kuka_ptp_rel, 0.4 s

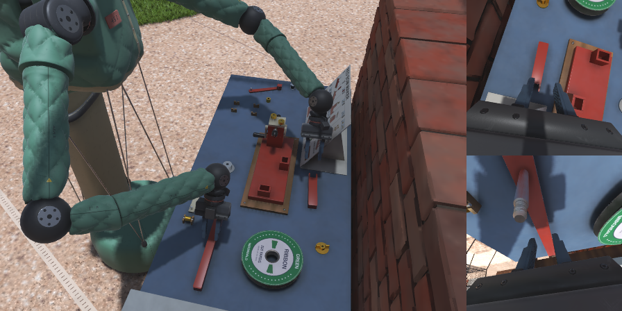R joints 25 57 -57 112 31 -100 139, 572 -444 59, 0 -50 -87, 100 0 0, 31. L joints 64 21 -84 73 88 -55 -43, 877 -65 132, 3 -50 -86, -100 -5 0, 38. Torso joints 864. Base. Camera 800 -1126 1131, -15 70 -70, 98 22 0

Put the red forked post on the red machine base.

L: PTP_REL {A1 -2.48, A2 -4.28, A3 -0.05, A4 -6.04, A5 -1.16, A6 1.55, A7 -1.83}
L: GRIP(81.1)
